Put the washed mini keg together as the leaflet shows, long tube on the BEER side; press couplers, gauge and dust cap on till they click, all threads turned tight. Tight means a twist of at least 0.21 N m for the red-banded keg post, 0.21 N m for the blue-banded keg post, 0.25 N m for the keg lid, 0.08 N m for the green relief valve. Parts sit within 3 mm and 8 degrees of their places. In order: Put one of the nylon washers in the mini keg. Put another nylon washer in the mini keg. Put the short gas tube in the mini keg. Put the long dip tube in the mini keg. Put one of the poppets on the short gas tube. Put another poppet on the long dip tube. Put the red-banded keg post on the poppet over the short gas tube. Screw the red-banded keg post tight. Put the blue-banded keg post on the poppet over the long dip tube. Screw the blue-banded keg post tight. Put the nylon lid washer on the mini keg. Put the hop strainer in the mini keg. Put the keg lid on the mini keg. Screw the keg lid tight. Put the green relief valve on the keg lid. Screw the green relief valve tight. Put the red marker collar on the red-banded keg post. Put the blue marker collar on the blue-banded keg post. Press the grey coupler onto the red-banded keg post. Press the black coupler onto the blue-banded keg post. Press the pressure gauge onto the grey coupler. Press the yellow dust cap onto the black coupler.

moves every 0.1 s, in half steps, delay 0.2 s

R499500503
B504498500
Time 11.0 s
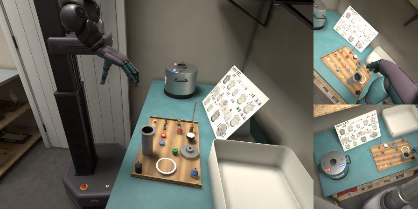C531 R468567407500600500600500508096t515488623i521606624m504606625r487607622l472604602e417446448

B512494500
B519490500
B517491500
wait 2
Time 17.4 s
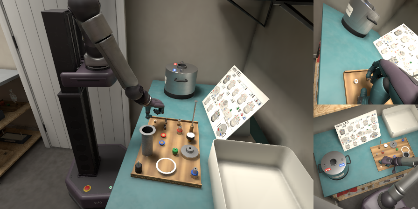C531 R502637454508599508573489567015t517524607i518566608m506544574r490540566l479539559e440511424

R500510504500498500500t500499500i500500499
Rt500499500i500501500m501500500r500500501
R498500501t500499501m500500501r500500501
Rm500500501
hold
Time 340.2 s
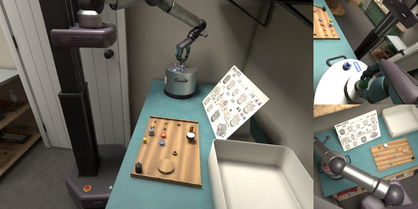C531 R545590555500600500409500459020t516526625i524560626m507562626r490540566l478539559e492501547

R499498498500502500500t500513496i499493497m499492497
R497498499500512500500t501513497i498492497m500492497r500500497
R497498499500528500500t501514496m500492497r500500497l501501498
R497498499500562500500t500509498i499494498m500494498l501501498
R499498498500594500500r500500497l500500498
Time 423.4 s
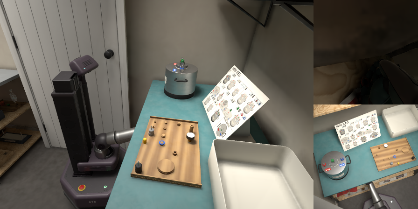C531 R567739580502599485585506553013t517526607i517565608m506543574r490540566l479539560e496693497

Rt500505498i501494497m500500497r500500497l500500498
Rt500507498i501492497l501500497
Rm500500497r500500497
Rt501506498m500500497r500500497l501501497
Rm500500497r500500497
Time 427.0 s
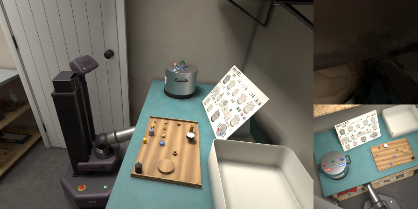C531 R566739582494598480585516551020t517522606i517571608m506543574r490540566l479539560e496694504

R498500501i500501500
Rt500505500i500495500
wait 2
Rt500502500i500495500
Ri500495500
Rt501502500i501495500
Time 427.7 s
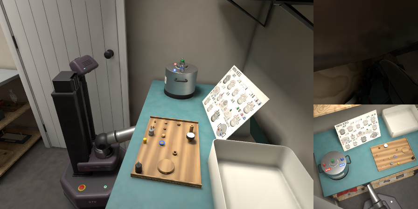C531 R566739582494598480585516550013t517527606i517566608m507543574r490540566l479539560e496694504

Rt500500499i500499499m500500499
Rt500503498i500498498m500500498r500501498l500500498
Rm500500497r500500497
Rt500504499i501496499m500500497l501500497
Rt500504499i501494499m500500497r500500497
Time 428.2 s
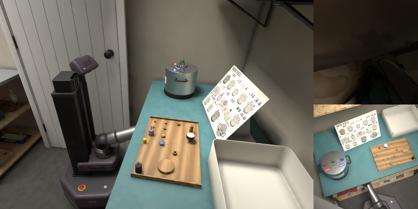C531 R566739582494598480585516551012t517527606i518564607m507543574r490540565l479539559e496694504

Rt500505498i501493498m500500497r500500497l501501498
Rm500500497l500500498
Rt500506497i501493497m500500497r500500497l500500498
hold
Rt500503499i501496499r500500499
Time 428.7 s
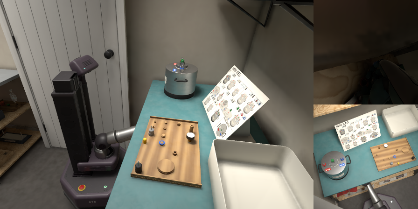C531 R566739582494598480585516551011t517528607i518564608m507544569r491540561l479540555e496694504

Rt500499500i500499500m500500502r500500501l500500501
Rt500498500i500502500m500500502
Rt499495500i499505500r500500501
Rt499494501i499507500m500500502r500500502l500500502
Rt500497500i499507500m500500503r500501503
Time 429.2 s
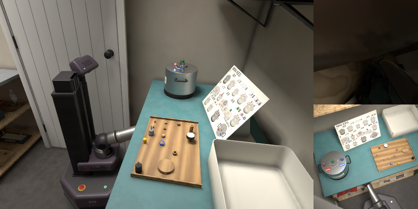C531 R566739582494598480585516551012t517527607i518564608m507543568r491540560l479540555e496694504

Rt500500499i499506500m500500504r499501503
Ri499505500m500500503r499501503l500500502
Rm500500502r500500502l500499502
Rr500500502l500500502
Ri500501501m500500501
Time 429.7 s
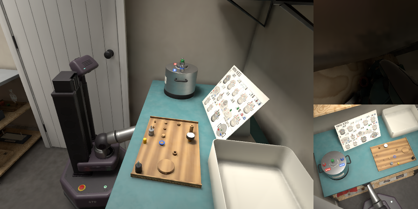C531 R566739582494598480585516551020t517523607i517572607m507543573r490541563l478540557e496694504

Ri500500501r500500501l501500501
hold
Ri500499501
hold
R498502501i500499501
R496504502t501504500i501495500
hold
Ri501495500
Rt500502500i500495500
hold
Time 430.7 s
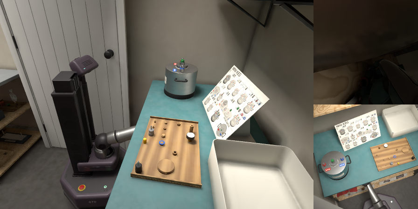C531 R566739582494598480585516550015t517526606i517568607m507543574r490540566l479539560e496694504

Rt500502500i500496501
Rt500499500i500500501
Rt500500499i500498499m500500499l500500499
R497502499t500503498i501497498m500500497r500500497l500500497
Rt500505499i501495499
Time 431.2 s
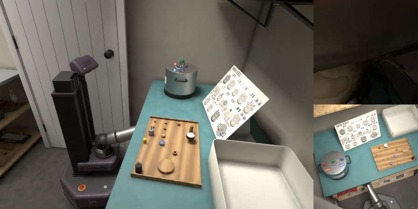C531 R566739582494598480585516550012t517527607i518565608m507543574r490540566l479539560e496694504

Rt500505499m500500497r500500497
Ri501495499m500500497r500500497l501501498
Rt501507497i501494498m500500497l501501498
Rm500500497r500500497l501501498
Rm500500497r500500497l500500498
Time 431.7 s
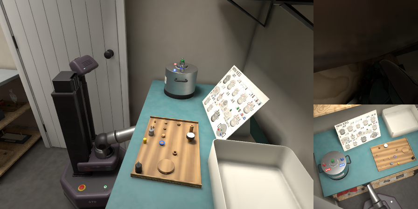C531 R566739582494598480585516550011t517528607i518564607m507543569r490540562l479540556e496694504

hold
Rm500500497r500501497l500500498
R497500499t500506497l500501498
R499496498t500505498i500495499m500501498
R502494499502500499500t500504498r499501499l500501499
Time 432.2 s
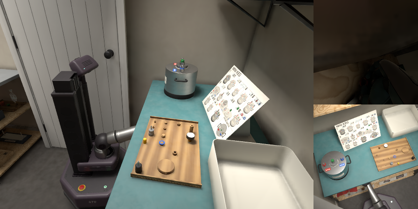C531 R566739582494598480585516550011t518528607i518564607m507543565r491541558l479540553e496694504

R508494498504504498500m500501499r499502499
R517494498509508496500i501496499m500501500r499501500
R524496499513512496500m500500501
R531498500519516493500t500503498r500500501l500500501
R534500501521516492500t500504498r500500501
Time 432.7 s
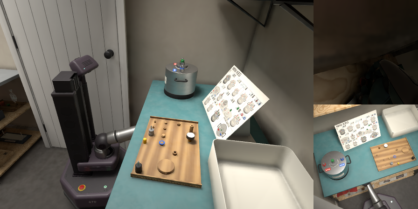C531 R567739582495598482586514549011t517528607i518564608m507545563r490542556l478541551e496694504

R533500499521518492500i500495498m500500501r500500501
R531500500519516493500r500500501
R524500499516514492500m500500501l501499501
R518500500i501495498
R511500499507506496500
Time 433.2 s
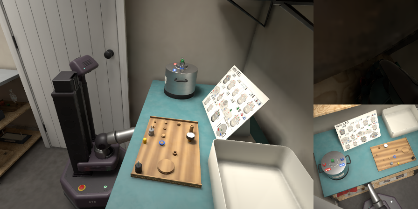C531 R574739583498600496592504540011t517529607i517564608m507545565r490542558l478541552e497696502

hold
hold
hold
hold
hold
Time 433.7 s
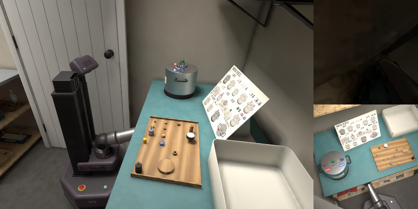C531 R576739583500600500593500537011t517529607i518564609m507544565r490542558l479541553e497696501

Rt500502499i500497498m500500502r500499501l500500501
Rt500498500i500501499m500499505r500500502l501499502
R499500498t499494500i499506499m500500506r500497504l501498503
Rt499493500i499508500m500500506r500499506l500499505
Rt499494500m500500504
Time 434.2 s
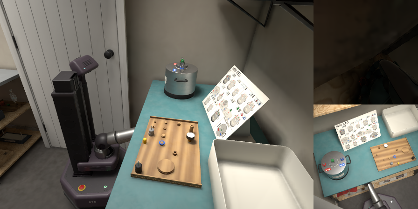C531 R576739583500600500593501537011t517528607i518564608m507544569r490542560l479540555e497696501

Rt500496500r500501503
Rr500500502
Rl501500501
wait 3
R498498501506510499500t500501500
R498498501513520498500
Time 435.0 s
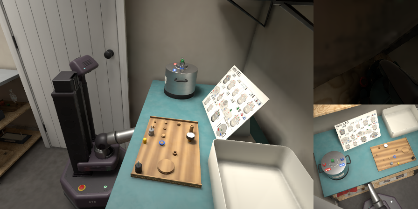C531 R576740583499600500593501537023t517520606i517572608m507544574r490540566l479539560e497697501

R498496501516530497500
R497496499516534497500
R496496502517536498500
R496498502517534498500
R498498501513524498500e500500496
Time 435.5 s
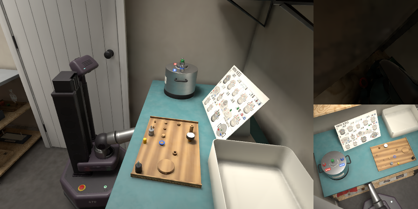C531 R576739584501600508598497522022t517521606i517572608m507544574r490540566l479539560e497695499

Rt500501501
hold
hold
hold
hold
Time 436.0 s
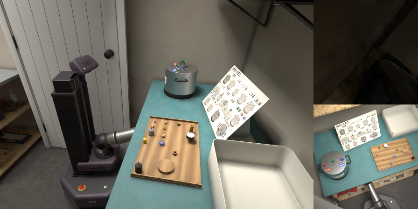C531 R576739584503599514600495509021t517522607i517572608m507544574r490540566l479539560e497695499

R499500503
R498502505
R498504505t500500499
R497504504
R498504501t500499499
R498506501
R500506500
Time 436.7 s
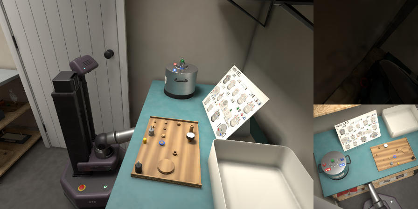C531 R576740585503599514600495509021t516522606i517572608m507544574r490540566l479539560e497695499

R500498500t501499501
hold
hold
R497498499
hold
hold
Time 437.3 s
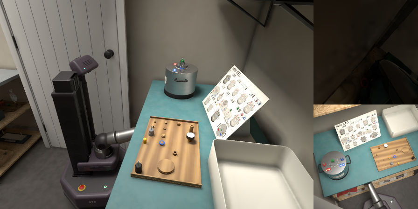C531 R576740585503599514600496509022t517522606i517572608m507544574r490540566l479539560e497695500

R498496501504504498500
R497494499506510499500
R497494499511516499500
R496496497513522500500
R498496496515524499500
R498496496513524500500
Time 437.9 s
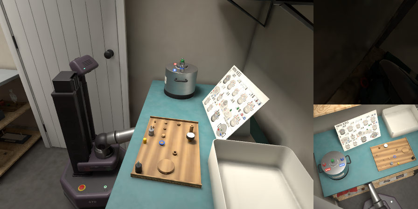C531 R575740585504599516600495505022t517521606i517572608m507544574r490540566l479539560e497694499

hold
R499498498
hold
R500498500502502499500
hold
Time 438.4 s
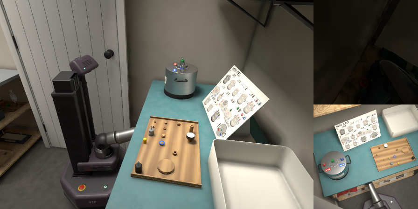C531 R575739585506597523599496491022t517521606i517572608m507544574r490540566l479539560e496693498

hold
R499498498
hold
R499500498
R500500500
R500502500
R500502500
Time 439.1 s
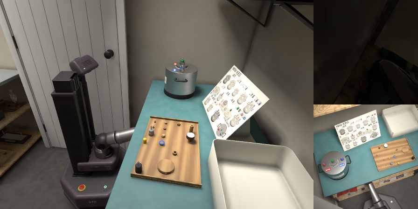C531 R576739585507597524599495490022t517521606i517572608m507544574r490540566l479539560e496693498

R500504500
hold
R499504498t499501500
R499498498
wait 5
R500498500499498503500
R500500500496496506500
hold
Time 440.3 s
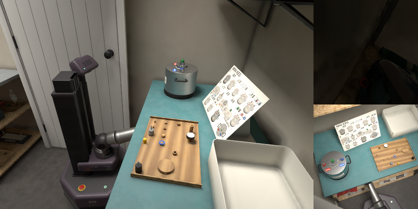C531 R576740585507597524599495490021t517522606i517572608m507544574r490540566l479539560e496694498

R498502501
hold
hold
Rt501504501i501495500
hold
Rt501504500i501495500
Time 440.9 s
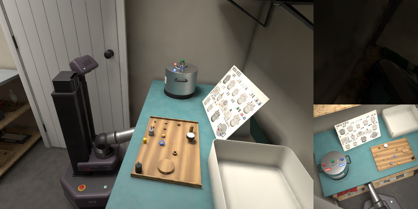C531 R576740585504597522600498492021t516522606i517572608m507544574r490540566l479539560e497694500

Ri500495500
Rt500502500i500495500
Rt499498500i500495500
Rt499497501
Rt500502500i501497499r500500499l500500499
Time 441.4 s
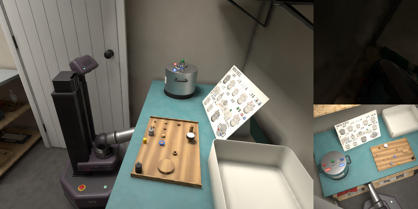C531 R575740585503597522600498492013t517526606i517564608m507544574r490540566l479539560e497694500

Rt500505499i501496498m500500498r500500497l500500498
R500502500m500500497l500500497
Rt500505499i500495498m500500497r500500497
Rt500505498i501493497m500500497r500500497l501500497
R499504498t500506498i501492497m500500497r500500497
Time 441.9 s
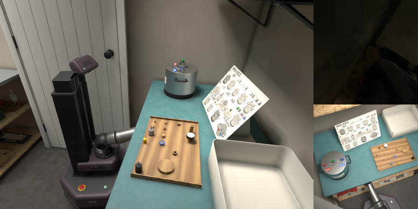C531 R575740585504597522600498492012t517527606i518564608m507544572r490540564l479539558e497694500

Rm500500497r500500497l501501498
Rm500500497r500500497l500501498
hold
Rm500500497r500501497l500500498
hold
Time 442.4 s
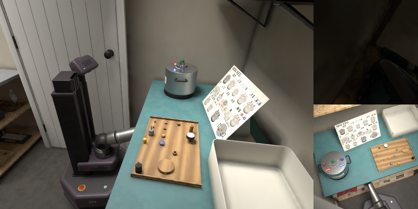C531 R576740585504597522600498492011t518528607i517564608m507544567r490540559l479540554e497694500

Rm500500497l500501498
R500504500501500502500
Rm500501498r499501499
hold
R497504499
Rt500506497r500502499l500501500
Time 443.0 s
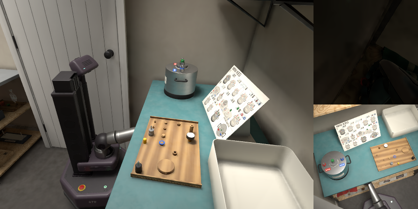C531 R576740585503597523600499492012t518528607i517564608m507544563r490541557l478541551e497695500

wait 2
R498500501
R498498501
R498494501
R498490501
R498486501t499505498
R499484498t499503498i501494497m500500501
R499488498t499502499i501495498m500500502r500499502l501499501
Rm500499503l501499502
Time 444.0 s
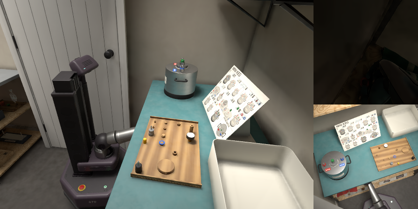C531 R576739586503597523600499492012t518528607i517564609m507545562r490543556l478542551e497694500

Rt500502498r500499502
Rm500500502r500499502
hold
hold
hold
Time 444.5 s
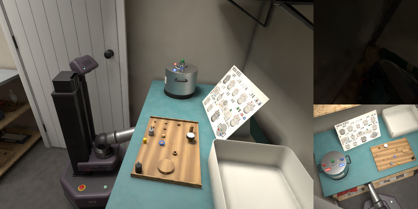C531 R576738585503597523600499492011t518528607i518564609m507544566r490542558l479541553e496694500

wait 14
R502480495498500492500
R505460488498500483500
R509442473498498477500
R510438453498498474500
R510452424
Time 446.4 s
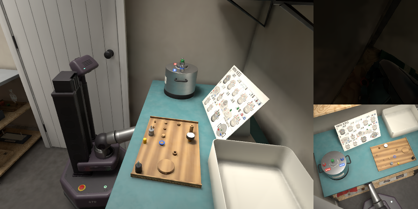C531 R576735585508597522600494492012t518528607i518564609m507545566r490541559l479541553e496692499

R505472402499500489500
R503488387
R502494381e479492399
R501498379
R503498378
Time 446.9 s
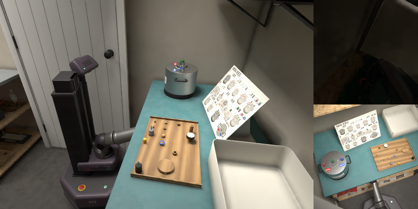C531 R578728568517596521598484493012t518528607i518564609m507545566r490541559l479541553e493686485

R503498378
R502498377
R500498377
R501498379e463508416
R501498379
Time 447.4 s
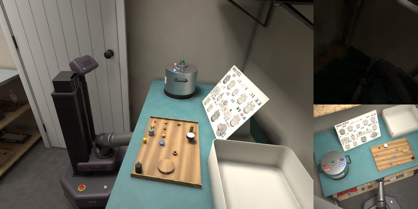C531 R579728544517596521598484493012t518528607i518564609m507545566r490541559l479541553e487684466

R501500379
R501500379
R503504383499500503500
R501514402490500507500
R501528426480502514500
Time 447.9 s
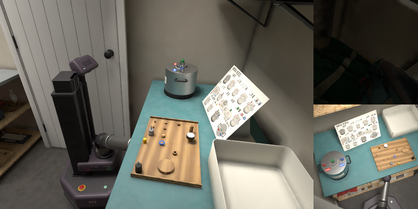C531 R580728520517596521598484493012t518528607i518564609m507545566r490541559l479541553e479686450

R499538453474502519500
R500544473470504521500
R499538485474502519500
R500530491478502515500
R499516494
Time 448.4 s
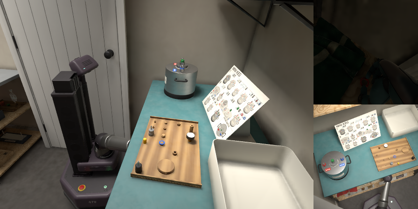C531 R580734507507599508600493493012t518528607i518564609m507545566r490541559l479541553e478686447

R499508498493500504500
hold
hold
hold
hold
hold
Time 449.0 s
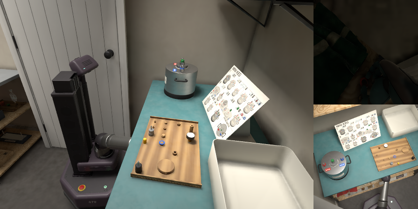C531 R580738506502600500600498493012t518528607i518564609m507545566r490541559l479541553e480686451

hold
hold
R501500502
hold
hold
R498498501
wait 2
R499500498
R499504498
R500506500
R498508501
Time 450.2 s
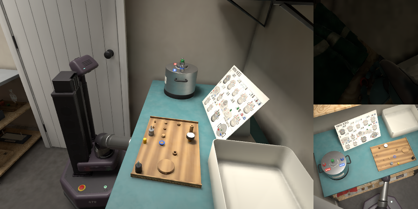C531 R580738506502600500600498493012t518528607i518564609m507545566r490541559l479541553e480686451

R498506501
R498506501t499502499i501494497l500499501
R500504500
R500504500
R500504500
